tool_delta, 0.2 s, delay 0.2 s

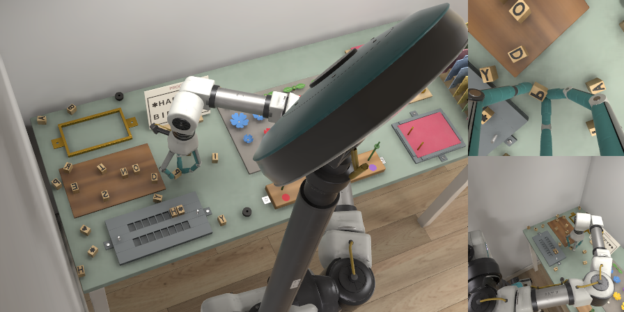R 20 1528 843, 0 100 0, 76 0 65, 17, tips 0 -30 201, 7 3 199, -5 4 199. Base. Camera 1572, 10 86 50, 99 -11 0

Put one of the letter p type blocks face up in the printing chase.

R472444474500499430485t500503499i499497499m501498499
